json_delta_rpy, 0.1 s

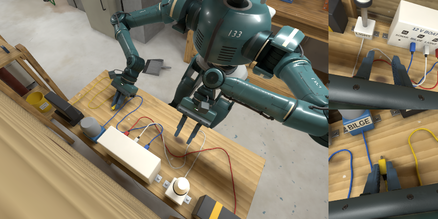R 517 -206 16, 74 3 -67, 3 -100 -1, 14. L 481 137 139, 70 9 -71, 13 -99 1, 36. Camera 690 223 658, -40 -33 -85, -66 75 2

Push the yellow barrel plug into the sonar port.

{"right": {"grip": 0.00}, "left": {"position": {"x": -7.1, "y": 18.1, "z": 3.0}, "rotation": {"roll": 0.1, "pitch": -0.5, "yaw": -0.1}}}
